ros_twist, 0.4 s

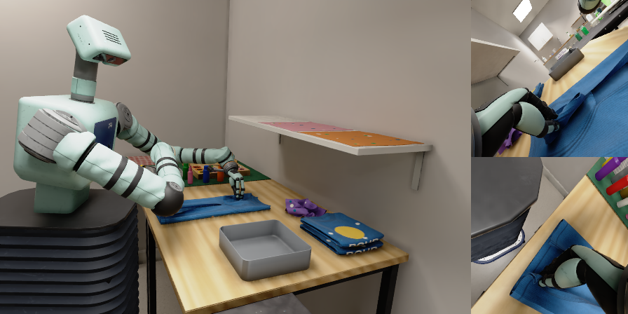R 290 91 807, 20 -55 -81, -11 81 -58, 0, tips 13 32 106, 18 44 106, 5 43 105. L 549 242 816, 13 -35 -93, -47 80 -36, 0, tips 11 -31 105, 18 -41 105, 4 -42 105. Base. Camera 454 -950 1242, 6 97 -22, 100 -6 4

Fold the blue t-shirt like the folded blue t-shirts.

right_twist: {linear: {x: -0.002, y: 0.007, z: 0.004}, angular: {x: 0.11, y: 0.06, z: 0.00}}
right_gripper: {position: 0.020}
right_thumb: {thumb_x: -0.013, thumb_y: -0.129, thumb_z: 0.049}
right_index: {index_x: 0.007, index_y: 0.099, index_z: 0.033}
right_middle: {middle_x: -0.001, middle_y: 0.061, middle_z: 0.016}
left_twist: {linear: {x: -0.003, y: 0.007, z: 0.002}, angular: {x: 0.14, y: 0.06, z: 0.00}}
left_gripper: {position: 0.019}
left_thumb: {thumb_x: -0.013, thumb_y: 0.111, thumb_z: 0.046}
left_index: {index_x: 0.012, index_y: -0.102, index_z: 0.036}
left_middle: {middle_x: 0.000, middle_y: -0.062, middle_z: 0.016}
cmd_vel: {linear: {x: 0.000, y: 0.000}, angular: {z: 0.000}}
